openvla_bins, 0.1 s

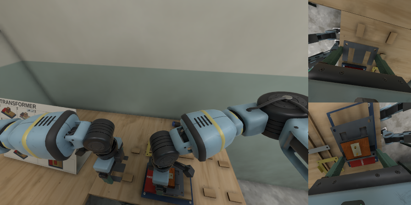R 27 289 434, 1 79 62, -16 61 -78, 95. L -154 256 443, 0 79 62, 15 -61 78, 95. Head 0 38. Camera 563, 0 -79 -62

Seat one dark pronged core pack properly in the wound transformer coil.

128 128 128 128 128 128 198 128 128 128 128 128 128 197 128 128
